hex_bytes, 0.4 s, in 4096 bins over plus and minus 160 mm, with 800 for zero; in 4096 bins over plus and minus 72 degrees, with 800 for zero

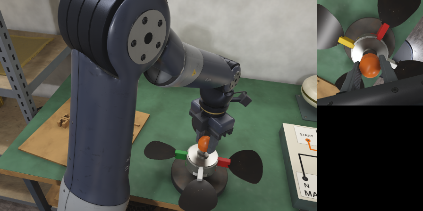R 138 540 480, -1 100 -1, 55 -1 -84, 36. Base. Camera 692, 1 65 76, 100 -2 0

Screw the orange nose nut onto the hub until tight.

7FA7F380A800800800C32800800800
